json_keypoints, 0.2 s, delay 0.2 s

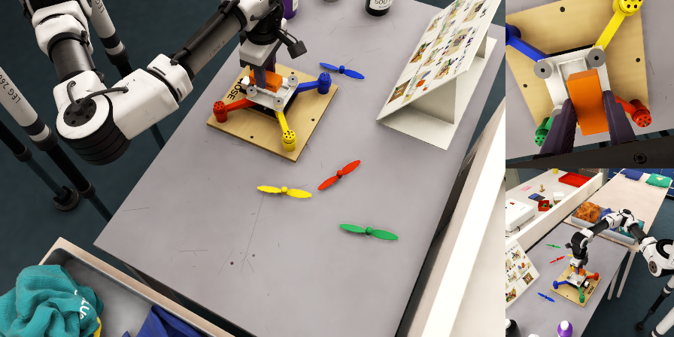R 627 119 126, 0 -1 -100, 0 -100 1, 30. Base. Camera 965 -440 896, -29 40 -87, 87 48 -7
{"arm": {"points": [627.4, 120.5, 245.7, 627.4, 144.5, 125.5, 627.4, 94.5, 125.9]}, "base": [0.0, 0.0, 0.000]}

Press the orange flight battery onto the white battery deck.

{"arm": {"points": [632.5, 136.2, 220.6, 633.0, 145.8, 100.6, 633.0, 125.8, 100.7]}, "base": [0.1, 0.0, 0.000]}
